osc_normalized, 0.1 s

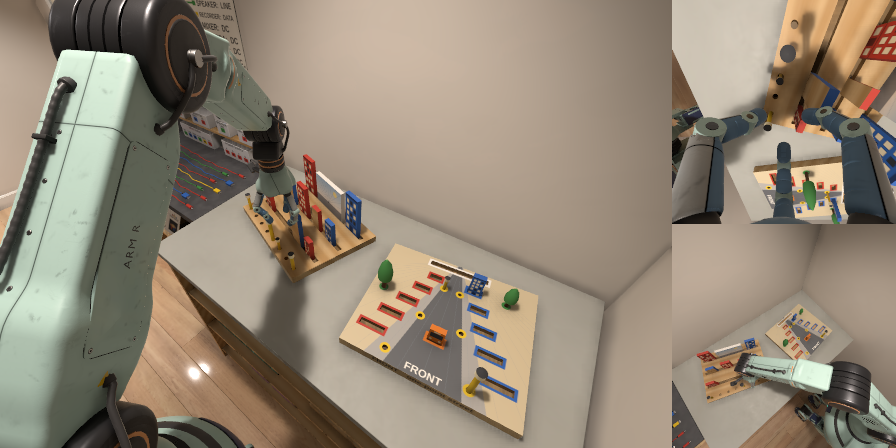R 481 279 164, -1 -1 -100, 84 -54 0, 47, tips 0 -31 147, 27 16 147, -27 16 146. Base. Camera 99 -220 683, 57 47 -67, 62 -79 -3

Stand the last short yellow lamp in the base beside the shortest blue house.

[-0.010, 0.035, -0.049, 0.000, 0.000, 0.000, 0.34, 0.000, 0.000, 0.000, 0.000, 0.000, 0.000, 0.000, 0.000, 0.000, 0.000, 0.000, 0.000]
